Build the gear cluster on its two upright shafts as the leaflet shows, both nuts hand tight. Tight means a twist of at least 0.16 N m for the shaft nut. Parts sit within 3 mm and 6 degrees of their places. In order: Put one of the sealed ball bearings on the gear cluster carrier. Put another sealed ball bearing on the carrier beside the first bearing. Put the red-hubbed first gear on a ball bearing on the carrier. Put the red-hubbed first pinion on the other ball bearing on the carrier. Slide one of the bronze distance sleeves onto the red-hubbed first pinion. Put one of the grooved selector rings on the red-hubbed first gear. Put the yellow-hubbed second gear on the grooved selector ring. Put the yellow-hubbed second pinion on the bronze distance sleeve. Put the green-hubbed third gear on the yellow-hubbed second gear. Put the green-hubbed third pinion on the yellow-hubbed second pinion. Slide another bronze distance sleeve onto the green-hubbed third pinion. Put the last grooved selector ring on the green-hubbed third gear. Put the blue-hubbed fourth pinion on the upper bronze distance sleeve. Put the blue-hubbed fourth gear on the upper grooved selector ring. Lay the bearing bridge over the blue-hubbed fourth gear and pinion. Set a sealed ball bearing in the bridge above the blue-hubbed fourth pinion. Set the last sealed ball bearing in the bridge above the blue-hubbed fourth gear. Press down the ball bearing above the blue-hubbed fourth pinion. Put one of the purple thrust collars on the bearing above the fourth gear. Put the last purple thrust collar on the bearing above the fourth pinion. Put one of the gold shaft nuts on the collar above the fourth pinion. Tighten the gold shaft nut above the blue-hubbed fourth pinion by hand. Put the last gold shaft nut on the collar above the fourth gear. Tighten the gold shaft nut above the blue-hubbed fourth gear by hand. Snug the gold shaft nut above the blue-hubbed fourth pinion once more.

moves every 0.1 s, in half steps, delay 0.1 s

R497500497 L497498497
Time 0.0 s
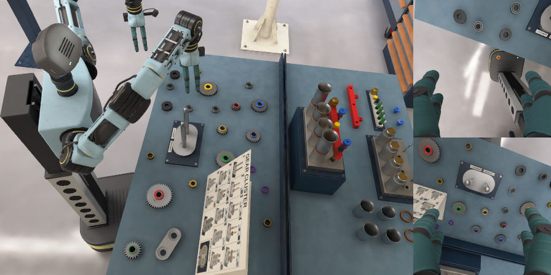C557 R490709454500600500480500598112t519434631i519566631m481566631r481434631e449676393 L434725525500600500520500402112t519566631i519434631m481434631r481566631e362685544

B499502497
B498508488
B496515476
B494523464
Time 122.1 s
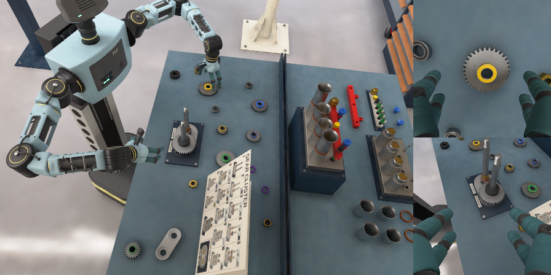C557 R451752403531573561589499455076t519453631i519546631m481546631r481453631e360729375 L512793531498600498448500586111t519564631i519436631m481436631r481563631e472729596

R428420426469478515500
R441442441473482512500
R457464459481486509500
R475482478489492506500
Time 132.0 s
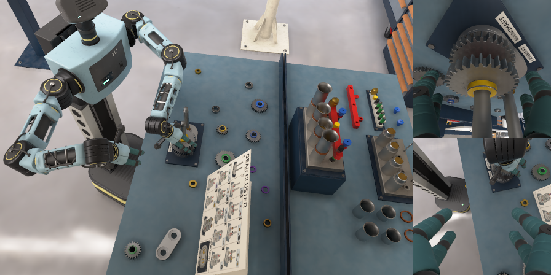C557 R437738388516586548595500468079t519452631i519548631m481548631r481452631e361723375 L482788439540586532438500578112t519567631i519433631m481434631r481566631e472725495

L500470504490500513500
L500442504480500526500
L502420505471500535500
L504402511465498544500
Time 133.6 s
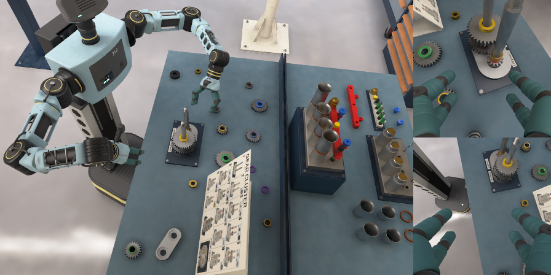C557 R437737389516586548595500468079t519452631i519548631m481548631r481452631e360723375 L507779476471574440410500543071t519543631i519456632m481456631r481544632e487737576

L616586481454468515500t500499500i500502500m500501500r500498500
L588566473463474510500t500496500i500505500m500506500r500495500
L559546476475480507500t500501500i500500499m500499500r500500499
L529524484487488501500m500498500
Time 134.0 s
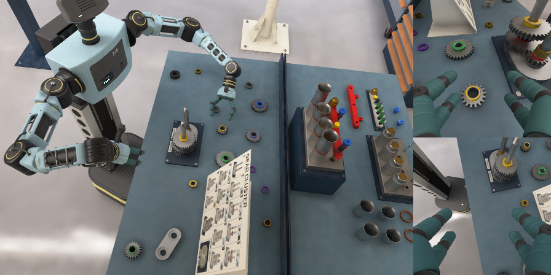C557 R438738388516586548595500468079t519452631i519548631m481548631r481452631e360723375 L526792473477553419404499527065t519540631i519459632m481461631r481540632e485748571

hold
L500500496498498499500i500499500
Lr500501500
hold
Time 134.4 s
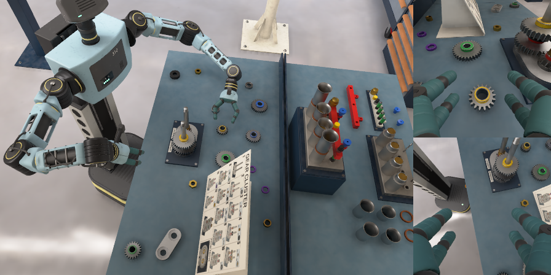C557 R437738388516586548595500468079t519452631i519548631m481548631r481452631e360723375 L529794471480550416403500523068t519542631i519458631m481458631r481542631e485751569

L498500499
L496508498
L496518494
L495534487
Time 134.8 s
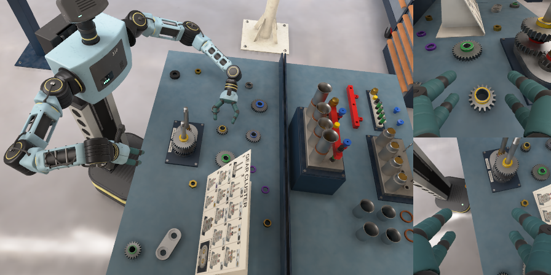C557 R437738388516586548595500468079t519452631i519548631m481548631r481452631e360723375 L529795470480550416403500523068t519542631i519458631m481458631r481542631e485752568

L494548480
L492552479
L493546482t500494500i500506500m500506500r500494500
L494532489t500488500i500512500m500512500r500488500e501508478
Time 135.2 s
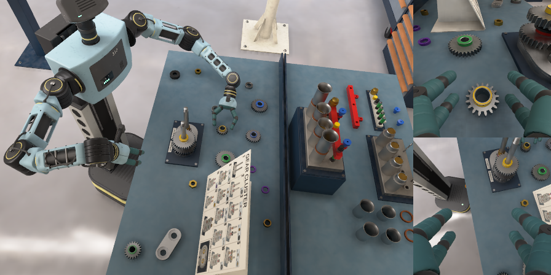C557 R437738388516586548595500468079t519452631i519548631m481548631r481452631e360723375 L528803467479550416403500524068t519542631i519458631m481458631r481542631e484755564

L496520494t500488500i500512500m500512500r500488500
Lt500488500i500512500m500512500r500488500
Lt500489500i500512500m500500499r500501500
Lt500499499i500502499m500504499r500496499
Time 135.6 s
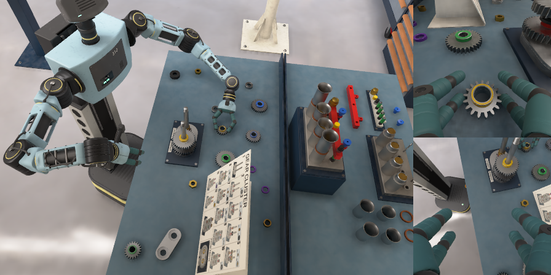C557 R437738388516586548595500468079t519452631i519548631m481548631r481452631e360723375 L528807466480550416403500523040t519527631i519471631m481467632r481533631e484756561

Lt500499498i500505498m500510498r500490498
Lt500496498i500509497m500517497r500484497
Lt500494498i500511497m500518496r500482497
Lt500495499
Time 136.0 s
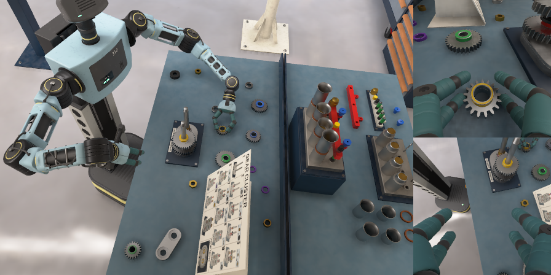C557 R437738388516586548595500468079t519452631i519548631m481548631r481452631e360723375 L528807466480550416403500523027t519522630i519479629m481468631r481532631e484756561

Li500504499
Li500501500
hold
hold
L498500499
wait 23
L498488499
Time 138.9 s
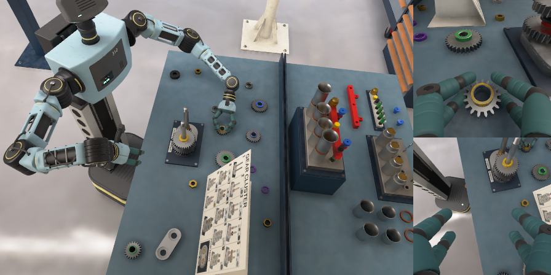C557 R437738388516586548595500468079t519452631i519548631m481548631r481452631e360723375 L528807465480550416403500523018t519519629i519485628m481468631r481532631e484756561

L496472498
L494436499
L487402501
L478372499
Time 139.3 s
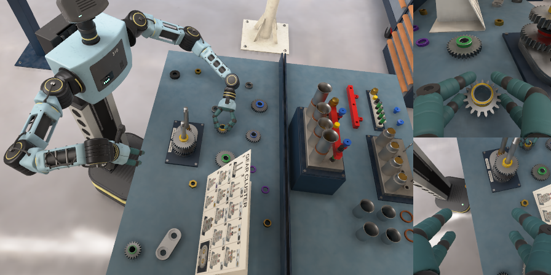C557 R438738388516586548595501468079t519452631i519548631m481548631r481452631e360723375 L527801465480550416403500523018t519519629i519485628m481469631r481532631e485755563

L470356498500498500500
L461350494e508438541
L451350492e506440536
L439356490498498499500e503442532
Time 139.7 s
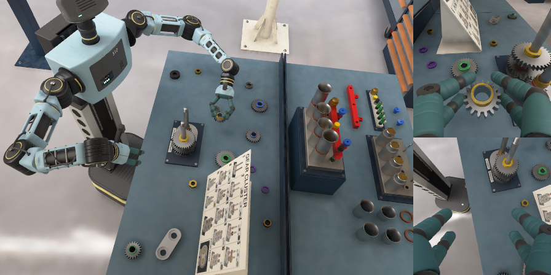C557 R437738388516586548595500468079t519452631i519548631m481548631r481452631e360723375 L522776464481551416402500522018t519519629i519485628m481469631r481532631e486745571

L425362487
L404382484497498501500
L386404480499498502500
L376442478499496502500
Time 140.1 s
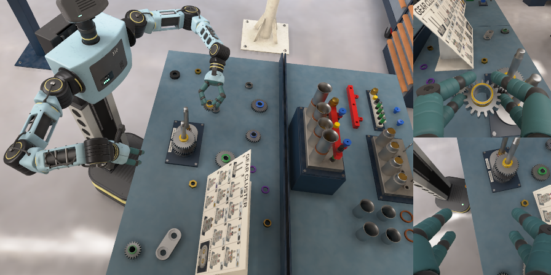C557 R437738388516586548595500468079t519452631i519548631m481548631r481452631e360723375 L508753462483550415402500520018t519519629i519485628m481469631r481532631e486736577

L374474477
L396500483499498502500
L426510489
L460510496
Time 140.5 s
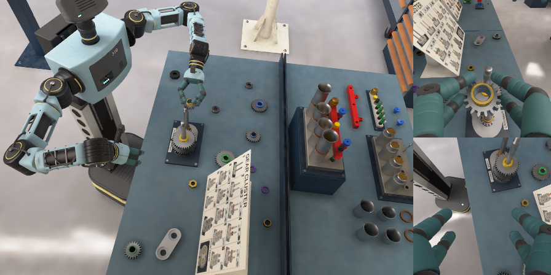C557 R437738388516586548595500468079t519452631i519548631m481548631r481452631e360723375 L488749458485551415401500517018t519519629i519485628m481469631r481532631e485732580

L482504501498500499500
hold
hold
L497500501
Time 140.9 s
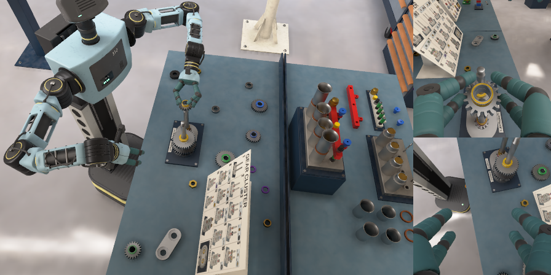C557 R437738388516586548595500468079t519452631i519548631m481548631r481452631e361723375 L485750457485550415401500517018t519519629i519485628m481469631r481532631e485733580

hold
hold
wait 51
L498504504502500501500
L500512504
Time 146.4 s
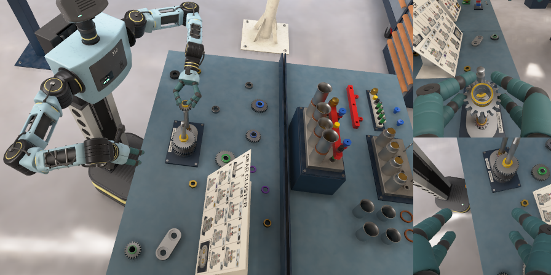C557 R437738388516586548595500468079t519452631i519548631m481548631r481452631e360723375 L485750457485550415401500517018t519519629i519485628m481469631r481532631e485733580

L499524506
L499534506
L499542506
L498548504e497510501
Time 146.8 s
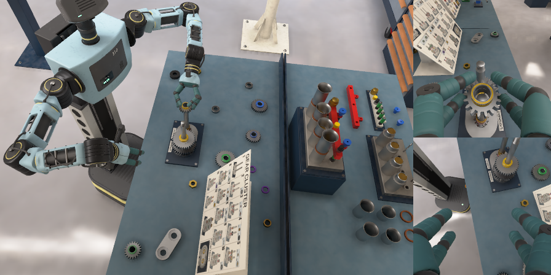C557 R437738388516586548595500468079t519452631i519548631m481548631r481452631e360723375 L485755458485551415401500517018t519519629i519485628m481469631r481532631e485734580

L499560502e498512499
L499574502
L499590502
L498600504
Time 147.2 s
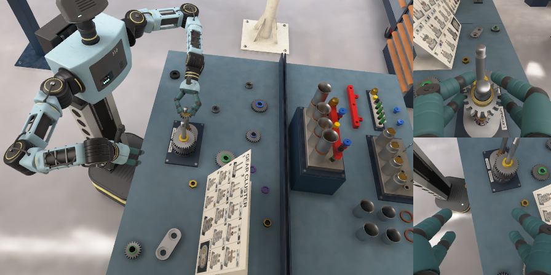C557 R437738388516586548595500468079t519452631i519548631m481548631r481452631e361723375 L485767458485550415401500517018t519519629i519485628m481469631r481532631e484736581

L498594504
L498578504
L497556503
L497538503
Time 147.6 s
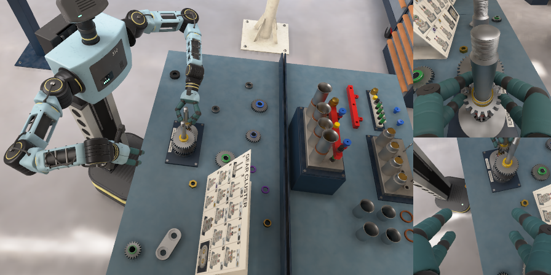C557 R437738388516586548595500468079t519452631i519548631m481548631r481452631e361723375 L485783458485550415402499517018t519519629i519485628m481469631r481532631e483742580

L499522502
L499512502t500501500m500516497r500484496
Lt500509502i500491502m500507499r500493499
Lt500525504i500473505m500489502r500510502
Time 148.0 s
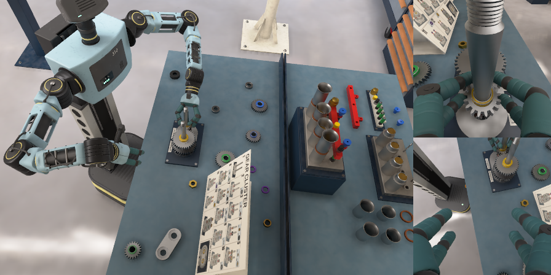C557 R437738388516586548595500468079t519452631i519548631m481548631r481452631e361723375 L485787458485550415401500517019t519519629i519484628m481469631r481532631e483744579

Lt500531502i500462503m500477500r500522500
Lt500527500i500468501m500475500r500524500
Lm500483499r500517499
Lm500493499r500507499
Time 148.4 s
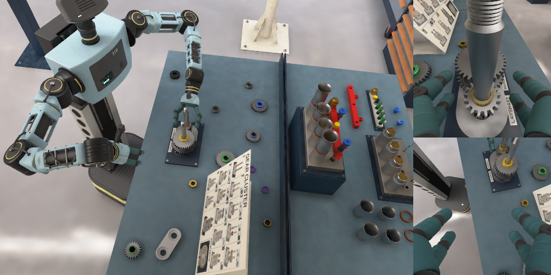C557 R437738388516586548595500468079t519452631i519548631m481548631r481452631e361723375 L485787458485551415401500517087t519552632i519449632m481448632r481552632e483744579

hold
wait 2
L501498513
L504494526
L510486551504502500500
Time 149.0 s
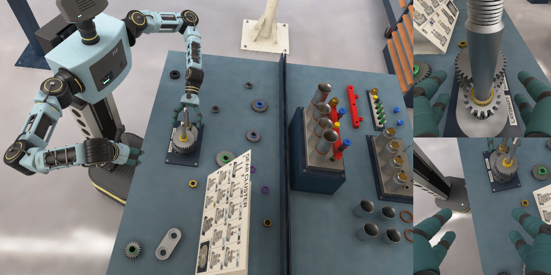C557 R437738388516586548595500468079t519452631i519548631m481548631r481452631e361723375 L485787458485551415401500517096t519556631i519444632m481444631r481556631e482744579

L523480571512506497500
L552478584529516493500
L580480586547524488500t500503500i500497500m500497500r500503500
L611492575562532484500e536472457
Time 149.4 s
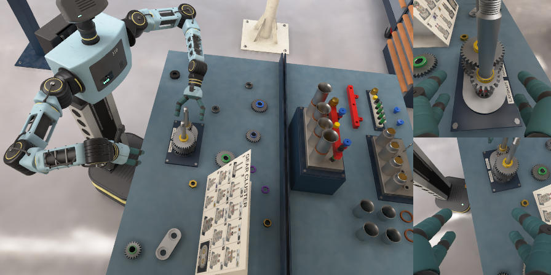C557 R437738388516586548595500468079t519452631i519548631m481548631r481452631e361723375 L490785469483557420402500520096t519556631i519444632m481444631r481556631e479739586

L632506563571536477500e555478419
L642520545576538472500
L644532531574536467500
L635536520572534462500
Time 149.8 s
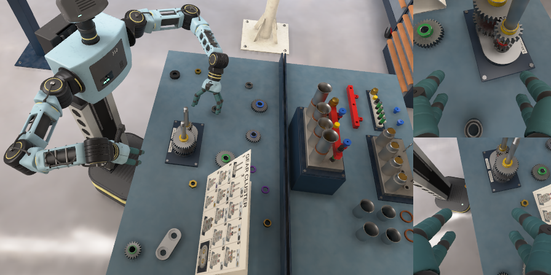C557 R437738388516586548595500468079t519452631i519548631m481548631r481452631e361723375 L511786481479585452409500541102t519559631i519441631m481441631r481559631e487736576

L621534514566534459500
L591524512553528464500
L561514510538520473500
L532506507521510481500
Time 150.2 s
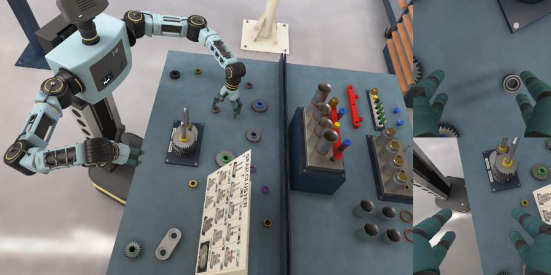C557 R437738388516586548595500468079t519452631i519548631m481548631r481452631e360723375 L533793485492599491419499559102t519559631i519441631m481441631r481559631e494733553

hold
hold
hold
hold
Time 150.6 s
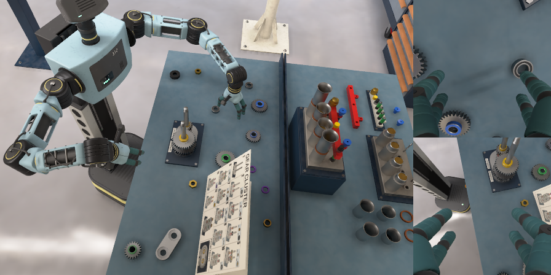C557 R437738388516586548595500468079t519452631i519548631m481548631r481452631e360723375 L538794486499600500422499562102t519559631i519441631m481441631r481559631e494733549

B500499500
B503494500
B507483500
B512471500
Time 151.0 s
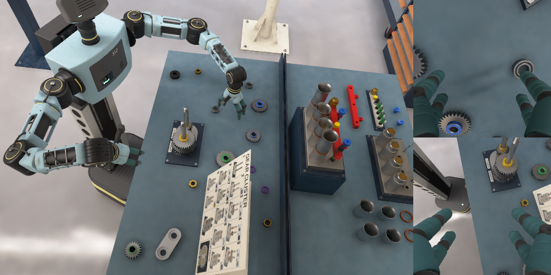C557 R437737388516586548595500468079t519452631i519548631m481548631r481452631e360723374 L538794485500600500422500562102t519559631i519441631m481441631r481559631e494733548

B516461500
L496498489 B519452500
B522446500
B523443500
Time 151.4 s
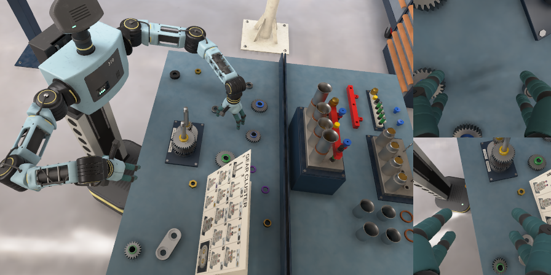C557 R435738370516586548595501468079t519452631i519548631m481548631r481452631e358723357 L536794468500600500422500563102t519559631i519441631m481441631r481559631e492733530

B523442500
B523444500
B521450500
B517457499
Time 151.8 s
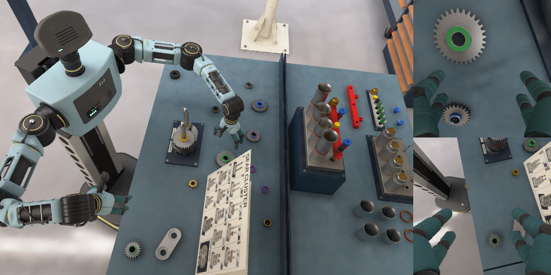C557 R431738343516586548595500468079t519452631i519548631m481548631r481452631e355723330 L532794441500600500422500562102t519559631i519441631m481441631r481559631e488733504

B513466499
B509478500
B505490500
hold
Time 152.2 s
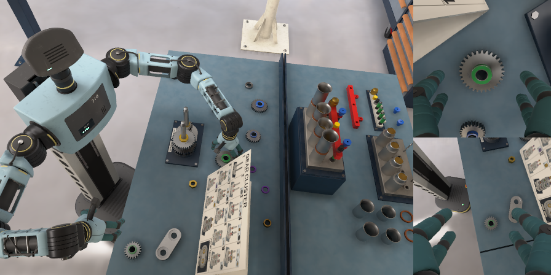C557 R429738327516586548595500468079t519452631i519548631m481548631r481452631e352723314 L529794424500600501422500563102t519559631i519441631m481441631r481559631e486733488

hold
hold
hold
hold
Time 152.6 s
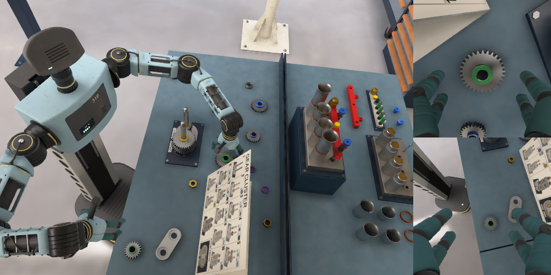C557 R429737328516586548595500468079t519452631i519548631m481548631r481452631e352723314 L530794425500600500422500563102t519559631i519441631m481441631r481559631e486733487

hold
hold
hold
L498506504
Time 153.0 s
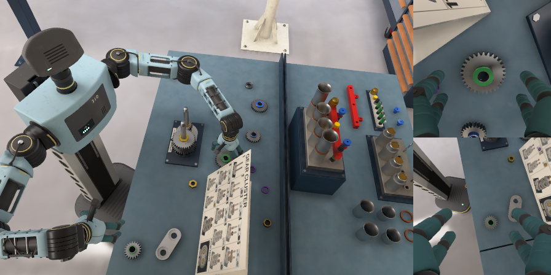C557 R429738327516586548595500468079t519452631i519548631m481548631r481452631e352723314 L530794424500600500422500563102t519559631i519441631m481441631r481559631e486733487

L498518504
L499536506
L500552509
L500560509
